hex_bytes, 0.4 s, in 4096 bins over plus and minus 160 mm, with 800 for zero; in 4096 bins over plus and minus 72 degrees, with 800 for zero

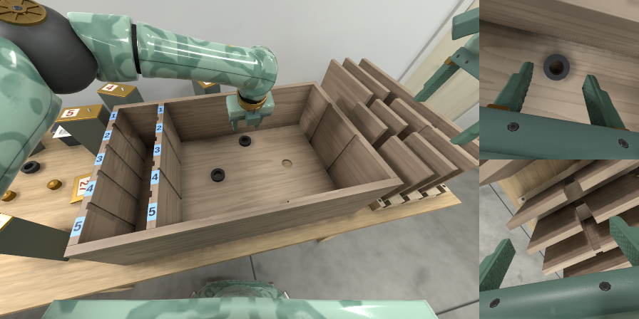R 381 214 257, -1 100 0, 6 0 100, 110. L 19 364 389, -6 95 31, 98 0 21, 58. Base. Head 0 54. Camera 451, 0 81 58, 100 0 0

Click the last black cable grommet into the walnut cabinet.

80080080080080080000097264542D800800800792800800800800800
